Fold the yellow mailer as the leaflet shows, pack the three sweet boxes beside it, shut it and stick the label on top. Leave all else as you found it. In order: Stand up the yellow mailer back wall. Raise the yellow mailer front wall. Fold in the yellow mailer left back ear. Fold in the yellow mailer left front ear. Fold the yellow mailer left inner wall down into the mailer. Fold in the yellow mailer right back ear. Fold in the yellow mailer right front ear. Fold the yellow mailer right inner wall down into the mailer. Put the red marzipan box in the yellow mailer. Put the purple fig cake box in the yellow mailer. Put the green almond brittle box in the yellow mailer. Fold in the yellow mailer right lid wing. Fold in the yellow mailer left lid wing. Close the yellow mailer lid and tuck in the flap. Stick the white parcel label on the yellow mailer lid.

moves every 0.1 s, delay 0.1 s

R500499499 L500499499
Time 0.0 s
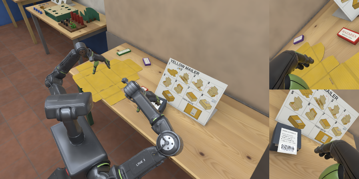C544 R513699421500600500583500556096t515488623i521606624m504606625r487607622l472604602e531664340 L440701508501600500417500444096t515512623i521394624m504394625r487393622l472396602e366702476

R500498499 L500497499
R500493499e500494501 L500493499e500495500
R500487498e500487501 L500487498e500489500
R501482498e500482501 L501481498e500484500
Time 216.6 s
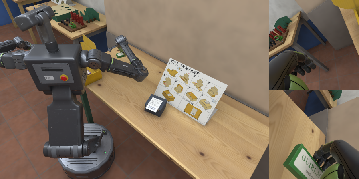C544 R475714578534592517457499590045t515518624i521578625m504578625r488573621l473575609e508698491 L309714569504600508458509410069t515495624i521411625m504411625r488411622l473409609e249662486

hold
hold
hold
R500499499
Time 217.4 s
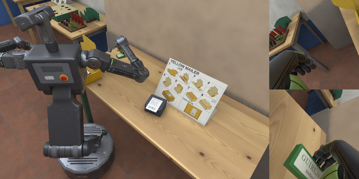C544 R475713575534593516457500590045t515518624i521578625m504578625r488573622l473575609e508698488 L309714569504600508458509410069t515495624i521411625m504411625r488411622l473409609e249662486

R500500500
hold
B499502498
B498507491
B495514480
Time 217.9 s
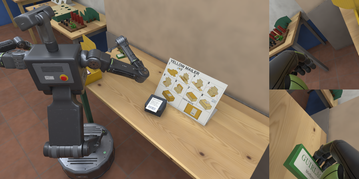C544 R476714575534593516457500590045t515518624i521578625m504578625r488573622l473575609e508698488 L310714569503600508458508410069t515495624i521411625m504411625r488411622l473409609e248662486

B493522469
B491530460
B489537452
B487542444
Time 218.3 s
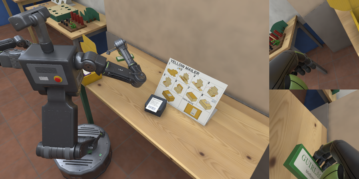C544 R476714564535593513465500594045t515518624i521578625m504578625r488573622l473575609e500698474 L310714572504600508450508414069t515495624i521411625m504411625r488411622l473409609e241662494

B487547437
B486552431
B485554427
R499499500500501500500 B485557424
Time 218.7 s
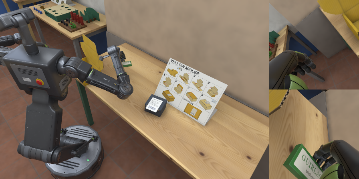C544 R470714539537593506483500599045t515518624i521578625m504578625r488573622l473575609e478698447 L309714579505600507435509425069t515495624i521411625m504411625r488411622l473409609e227662516

R499499500 B485559422
R499499501500500500500 B484559421
B484558422
B485556425
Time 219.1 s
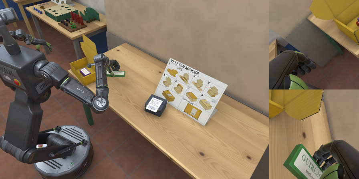C544 R458713511538593498508500600045t515518624i521578625m504578625r488573622l473575609e443698419 L311714587507600505419509442069t515495624i521411625m504411625r488411622l473409609e217662546

B486553429
B486548435
B487544441
B489539448
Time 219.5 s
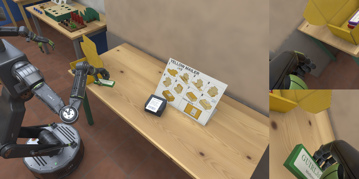C544 R441713488536593489529499596045t515518624i521578625m504578625r488573622l473575609e407698402 L313714595508600503408509461069t515495624i521411625m504411625r488411622l473409609e213662574

B491532457
B492524467
B494517476
B497510486
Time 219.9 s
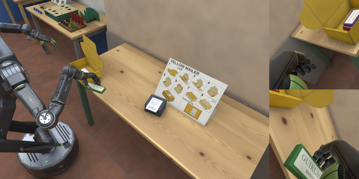C544 R428713476535593484542500591045t515518624i521578625m504578625r488573622l473575609e382698395 L316714600508600502404509474069t515495624i521411625m504411625r488411622l473409609e214662593

hold
hold
hold
hold
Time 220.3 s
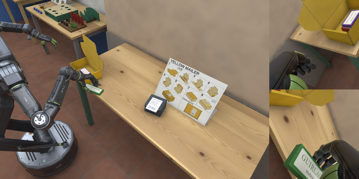C544 R426714474534593484544500590045t515518624i521578625m504578625r488573622l473575609e378698394 L318714600508600502403509476069t515495624i521411625m504411625r488411622l473409609e215662596

hold
R490501520500503500500e512505517
R481504540500506500500e523516539
R479504549500508500500e524524554
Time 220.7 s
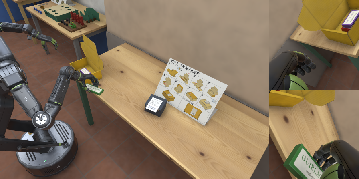C544 R424714477533593483546500589045t515518624i521578625m504578625r488573622l473575609e380699397 L317714600508600502403509476069t515495624i521411625m504411625r488411622l473409609e215662596

R479505550500508500500e519526562
R478504549500507499500e513524564
R477504548500507499500
R478503547501507500500
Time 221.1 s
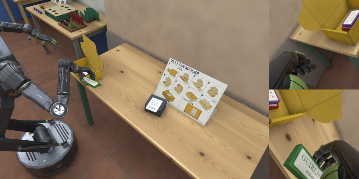C544 R415717499531593479556500583045t515518624i521578625m504578625r488573622l473575609e389709423 L318714600508600502403508476069t515495624i521411625m504411625r488411622l473409609e215662596

R478504547501507500500
R478504547500507500500
R478504547500507500500
R478504547501506500500
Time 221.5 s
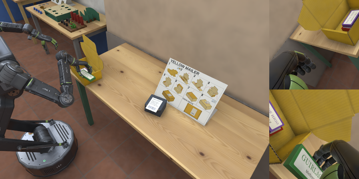C544 R406719520529593476565500576045t515518624i521578625m504578625r488573622l473575609e389714450 L318714600508600502403509476069t515495624i521411625m504411625r488411622l473409609e215662596

R478505546501506500500e492492548
R478504546500507499500e500479545
R479504546500507499500e498477545
R479504547501507500500e486484546
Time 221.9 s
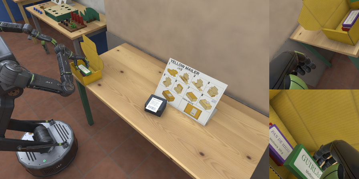C544 R396721542526592472572500569045t515518624i521578625m504578625r488573622l473575609e386710472 L317714600508600502403509476069t515495624i521411625m504411625r488411622l473409609e215662596

R480504544501506500500e478489543
R488501526501504500500t501519497m501493499r500497499
hold
hold
